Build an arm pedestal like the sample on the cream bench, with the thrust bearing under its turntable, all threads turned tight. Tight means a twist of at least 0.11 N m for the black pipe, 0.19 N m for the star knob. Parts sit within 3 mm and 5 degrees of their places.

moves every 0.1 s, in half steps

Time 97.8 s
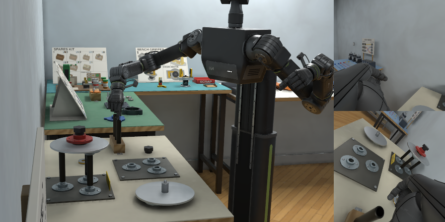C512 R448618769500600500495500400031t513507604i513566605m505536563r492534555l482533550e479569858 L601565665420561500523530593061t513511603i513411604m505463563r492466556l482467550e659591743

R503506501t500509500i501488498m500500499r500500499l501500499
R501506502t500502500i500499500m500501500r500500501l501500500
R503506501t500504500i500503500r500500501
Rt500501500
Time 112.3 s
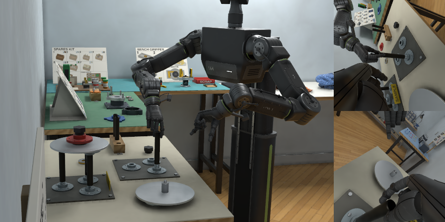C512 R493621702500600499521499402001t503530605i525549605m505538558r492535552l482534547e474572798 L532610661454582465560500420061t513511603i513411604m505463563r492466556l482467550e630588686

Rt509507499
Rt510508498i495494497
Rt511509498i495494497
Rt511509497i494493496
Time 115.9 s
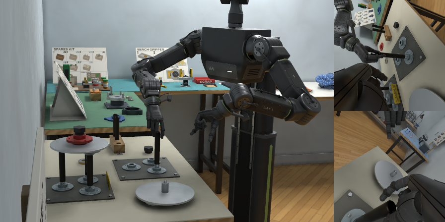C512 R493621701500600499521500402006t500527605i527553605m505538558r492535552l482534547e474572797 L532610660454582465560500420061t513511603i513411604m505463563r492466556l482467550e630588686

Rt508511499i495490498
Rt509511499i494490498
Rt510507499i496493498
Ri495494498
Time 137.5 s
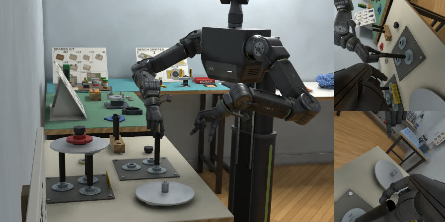C512 R493622702500600499521499402001t503529605i525548605m505538558r492535552l482534547e474572798 L532610661454582465560500420061t513511603i513411604m505463563r492466556l482467550e630588686

hold
Rt510508498i495494497
Rt510509498i495494497
Rt510509497i494494497
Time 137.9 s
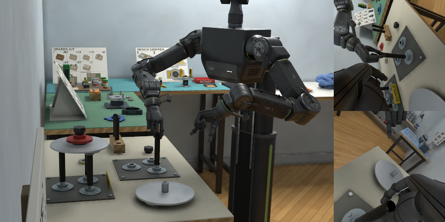C512 R493622701500600499521500402005t506527606i522550605m505538558r492535552l482534547e474572798 L532610660454582465560500420061t513511603i513411604m505463563r492466556l482467550e630588686

Rt511510497i495493497
Rt510511497i495492497
Rt508513496i496491497
Rt507513496
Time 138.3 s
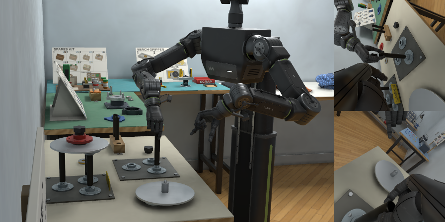C512 R493622701500600499521500402008t513525606i514553605m505538558r492535552l482534547e474572797 L532610660454582465560500420061t513511603i513411604m505463563r492466556l482467550e630588686

Rt503501499i498501500
Rt502497499i499504500
Ri499505500
Rt496498500i503503500
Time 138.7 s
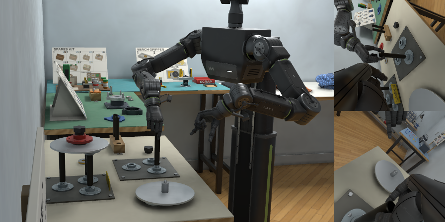C512 R493622701500600499521499402012t517523605i512557605m505538558r492535552l482534547e474572797 L532610660454582465560500420061t513511603i513411604m505463563r492466556l482467550e630588686

Rt490500500i509500500
Rt486504500i513496500
Rt487506500i511494500
Rt495508500i505493499
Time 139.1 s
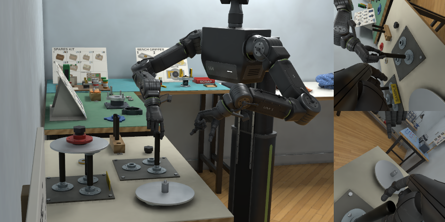C512 R493622701500600499521500402008t503525605i525554606m505538558r492535552l482534547e474572797 L532610660454582465560500420061t513511603i513411604m505463563r492466556l482467550e630588686

Rt503509499i498491498
Rt508511499i494490498
Rt510508499
hold
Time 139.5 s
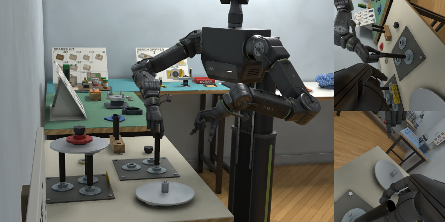C512 R493622702500600499521499402001t503529605i524549605m505538558r492535552l482534547e474572798 L532610661454582465560500420061t513511603i513411604m505463563r492466556l482467550e630588686

Rt510508499i496494497
Rt510508498i495494497
Rt510509498i494494497
Rt511510497i494493497
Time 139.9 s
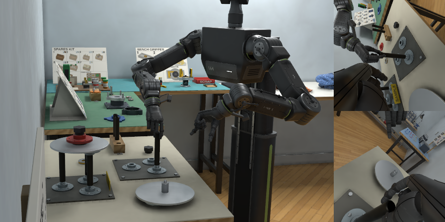C512 R493622701500600499521499402005t506527605i521551605m505538558r492535552l482534547e474572797 L532610660454582465560500420061t513511603i513411604m505463563r492466556l482467550e630588686

Rt511511497i495492497
Ri496491497
Rt508513496
Rt505502499i498500500
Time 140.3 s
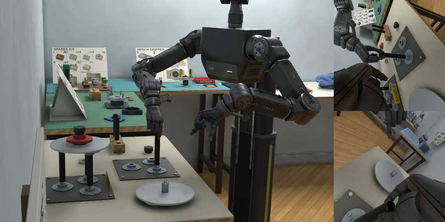C512 R493622701500600499521500402008t513525606i514553605m505538558r492535552l482534547e474572797 L532610660454582465560500420061t513511603i513411604m505463563r492466556l482467550e630588686

Rt503499499i498503500
Rt502497500i498504500
Rt499497500i500503500
Rt493499500i506502500
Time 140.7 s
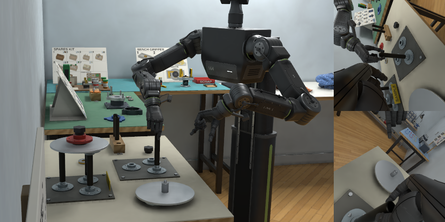C512 R493622701500600499521500402013t516522605i512557606m505538558r492535552l482534547e474572797 L532610660454582465560500420061t513511603i513411604m505463563r492466556l482467550e630588686

Rt487503500i512498500
Rt486506500i513495500
R502500504t492507499i508493499
Rt501509499i501492499
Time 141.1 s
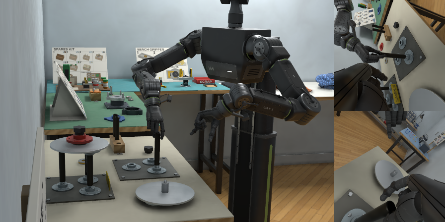C512 R493622701500600499521500402006t501526605i527553606m505538558r492535552l482534547e474572797 L532610660454582465560500420061t513511603i513411604m505463563r492466556l482467550e630588686

Rt507511499i495490498
Rt509511498i494490497
Rt509508499i495494498
Rt510507499
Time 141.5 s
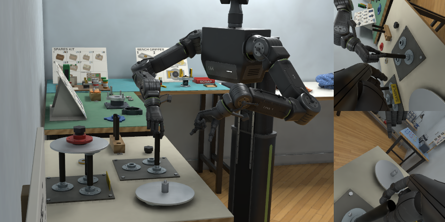C512 R493622702500600499521499402001t503529605i524548605m505538558r492535552l482534547e474572798 L532610661454582465560500420061t513511603i513411604m505463563r492466556l482467550e630588686

Ri495494498
Rt510509498i495494497
Rt511510497i495494497
Rt511511497i495493497
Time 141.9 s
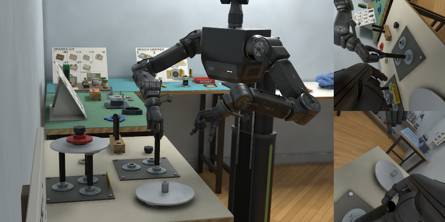C512 R493622702500600499521500402006t506526606i519551605m505538558r492535552l482534547e474572798 L532610660454582465560500420061t513511603i513411604m505463563r492466556l482467550e630588686

Rt511511497i496492497
Rt509512496i496491497
Rt507513496i498490497
R499498503t503500499i498502500
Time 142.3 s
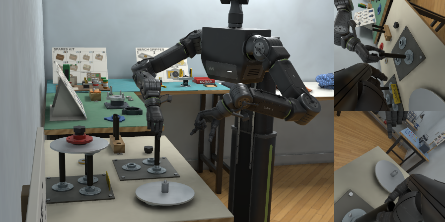C512 R493622701500600500521500402007t516526605i513553605m505538558r492535552l482534547e474572797 L532610660454582465560500420061t513511603i513411604m505463563r492466556l482467550e630588686

Rt501497500i499505500
Rt499496500
Rt495498500i504503500
Rt489501500i510499500
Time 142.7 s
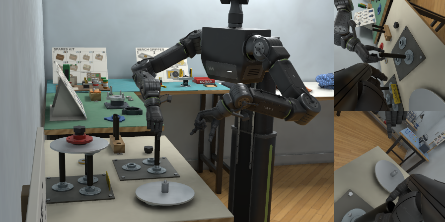C512 R493622701500600499521500402013t515522605i513558605m505538558r492535552l482534547e474572798 L532610660454582465560500420061t513511603i513411604m505463563r492466556l482467550e630588686

Rt486505500i513495500
Rt489507500i510493500
Rt496508499i503493499
Rt504510499i497491498
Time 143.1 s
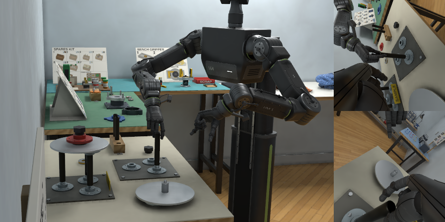C512 R493622701500600499521500402005t501527605i526551605m505538558r492535552l482534547e474572798 L532610660454582465560500420061t513511603i513411604m505463563r492466556l482467550e630588686

Rt509511498i494490497
Rt510508499i495493498
hold
Rt510507499i496493498
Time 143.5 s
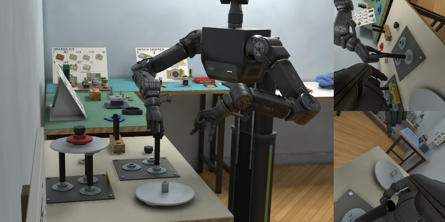C512 R493622702500600499521499402002t504529605i523549605m505538558r492535552l482534547e474572798 L532610660454582465560500420061t513511603i513411604m505463563r492466556l482467550e630588686

Rt510508498i495493497
Rt510509498i494493497
Rt510510497i494493497
Rt510511497i495492497
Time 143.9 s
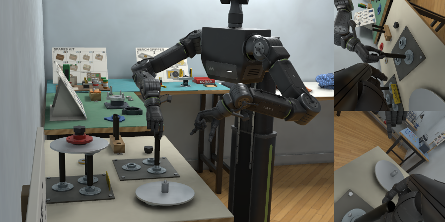C512 R493622701500600499521499402007t508526606i518552606m505538558r492535552l482534547e474572798 L532610660454582465560500420061t513511603i513411604m505463563r492466556l482467550e630588686

Rt509512496i496491497
Rt508513496
Rt504501499i498501500
Rt502498500i499503500
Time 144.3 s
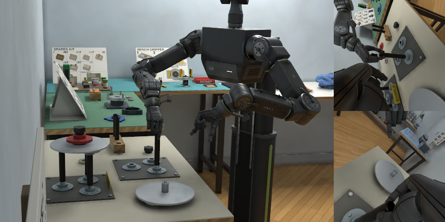C512 R493622701500600499521499402008t516525605i513554606m505538558r492535552l482534547e474572797 L532610660454582465560500420061t513511603i513411604m505463563r492466556l482467550e630588686

Rt501497500i499504500
Rt498498500i502503500
Rt492499500i508501500
Rt487503500i513497500
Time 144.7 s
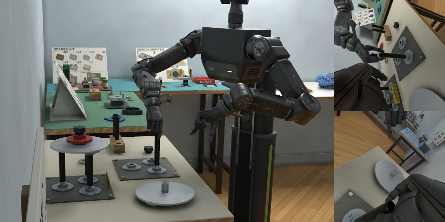C512 R493622701500600499521500402013t513522605i516558606m505538558r492535552l482534547e474572798 L532610660454582465560500420061t513511603i513411604m505463563r492466556l482467550e630588686

Rt486506500i512494500
Rt493508499i506493499
Rt502509499i499492498
Rt508511499i495490497
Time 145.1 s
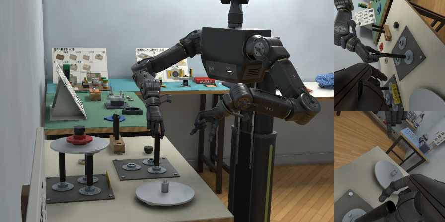C512 R493622702500600500521500402003t501528605i526550605m505538558r492535552l482534547e474572798 L532610660454582465560500420061t513511603i513411604m505463563r492466556l482467550e630588686

Rt509511499i494491498
Rt509507499i496494498
Ri496494498
R501500502t509506498i495494497
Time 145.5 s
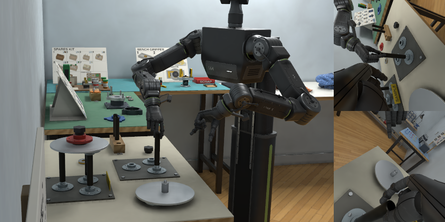C512 R493622702500600499521499402001t505530605i524549605m505538558r492535552l482534547e474572798 L532610661454582465560500420061t513511603i513411604m505463563r492466556l482467550e630588686

Rt509507498i494494497
Rt510508497i494494497
Rt510510497i495493497
Rt510511497i496492497
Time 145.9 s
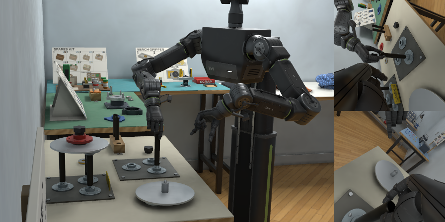C512 R493622701500600499521500402007t510526605i517553605m505538558r492535552l482534547e474572797 L532610660454582465560500420061t513511603i513411604m505463563r492466556l482467550e630588686

Ri497490497
hold
Rt503499499i498502500
Rt502497499i499505500
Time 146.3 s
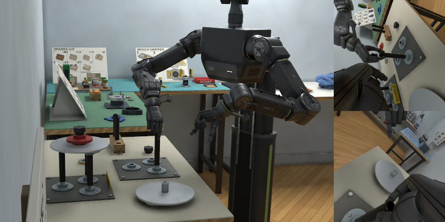C512 R493622701500600499521500402009t516525606i513554605m505538558r492535552l482534547e474572797 L532610660454582465560500420061t513511603i513411604m505463563r492466556l482467550e630588686

Rt500497500i500504500
Rt494498500i506502500
Rt488501500i511498500
Rt486505500i513495500
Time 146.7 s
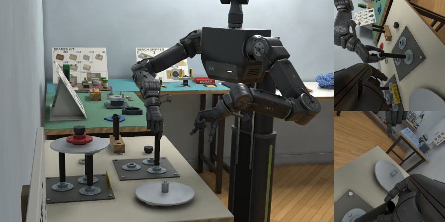C512 R493622701500600499521500402013t510522605i519557605m505538558r492535552l482534547e474572798 L532610660454582465560500420061t513511603i513411604m505463563r492466556l482467550e630588686

Rt490507500i509494500
Rt498509500i502493499
Rt506511499i496490498
Rt509512498i494489497
